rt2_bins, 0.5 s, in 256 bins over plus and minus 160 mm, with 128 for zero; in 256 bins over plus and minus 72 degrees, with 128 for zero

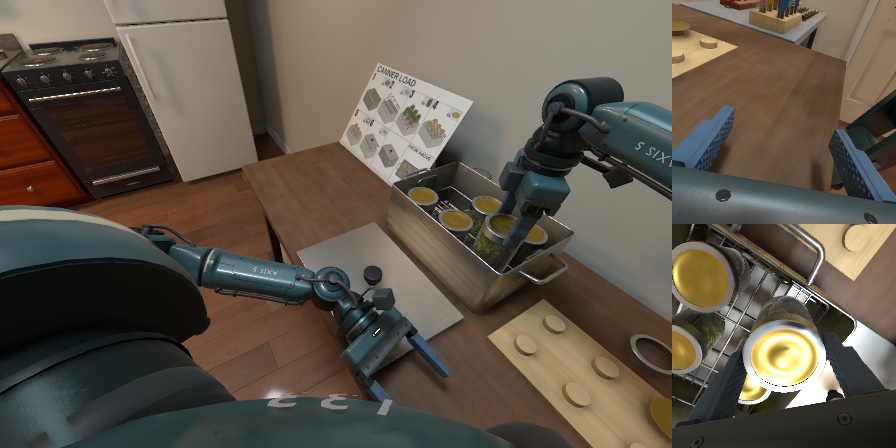R 569 -9 181, 0 2 -100, -95 -30 0, 70. L 280 11 57, -21 -94 -27, -98 22 -1, 88. Base. Head 33 43. Camera 99 46 521, 61 40 -68, 55 -83 0

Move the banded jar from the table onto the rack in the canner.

0 128 128 83 128 128 127 115 128 128 128 128 128 128 52 128 128 128 128 128
